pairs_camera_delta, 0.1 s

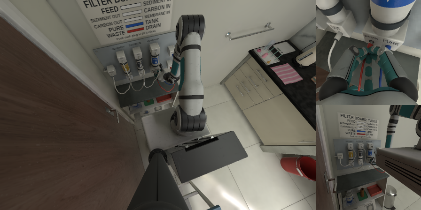R -18 -292 1007, -57 -34 75, 69 30 66, 8, tips 0 -12 147, 12 -4 147, 8 10 147, -6 10 147, -12 -4 147. Base. Camera 1013, 0 -36 -93

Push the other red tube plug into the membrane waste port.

position x=-3 y=-8 z=+2 rotation rx=+1.0 ry=-0.2 rz=+0.6 grip=-1 thumb thumb_x=+0 thumb_y=+1 thumb_z=+0 index index_x=-1 index_y=+1 index_z=-1 middle middle_x=-1 middle_y=-1 middle_z=-1 ring ring_x=-4 ring_y=-20 ring_z=-10 little little_x=+12 little_y=+12 little_z=-9
